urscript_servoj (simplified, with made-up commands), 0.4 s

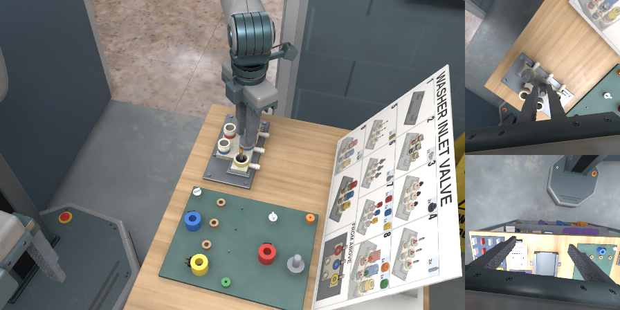R joints 101 56 -81 124 -74 101 -110, 475 -277 238, 0 0 -100, 0 100 0, 128. L joints 79 48 -81 109 -97 93 114, 577 262 64, 0 0 -100, 81 -58 0, 22. Torso joints 712. Camera 777 -346 776, -23 59 -78, 93 36 0
right: servoj([1.7672, 0.9751, -1.4147, 2.1681, -1.2980, 1.7680, -1.9122])
right: rq_move(0)
left: servoj([1.3781, 0.8394, -1.4191, 1.8966, -1.6940, 1.6152, 1.9910])
left: rq_move(212)
set_torso([0.712])

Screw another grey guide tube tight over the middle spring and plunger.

right: servoj([1.7656, 0.9755, -1.4156, 2.1693, -1.3000, 1.7666, -1.9119])
left: servoj([1.3953, 0.8414, -1.4481, 1.8947, -1.6861, 1.5970, 1.4661])
left: rq_move(255)
set_torso([0.713])
